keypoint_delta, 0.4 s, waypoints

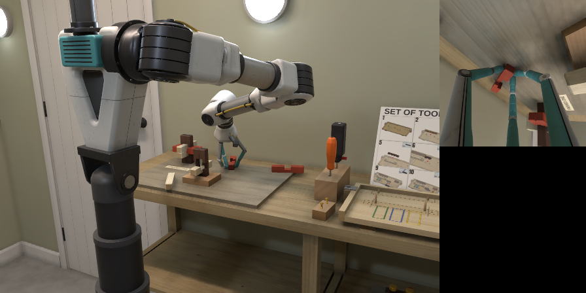R 16 474 1490, 4 90 44, -100 0 9, 17, tips 0 -30 200, 5 4 200, -6 4 200. Base. Camera 505, -1 26 97, 100 3 0

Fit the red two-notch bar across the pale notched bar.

R500490499518500499481500503t500533489i465479477m536479478 B500500500
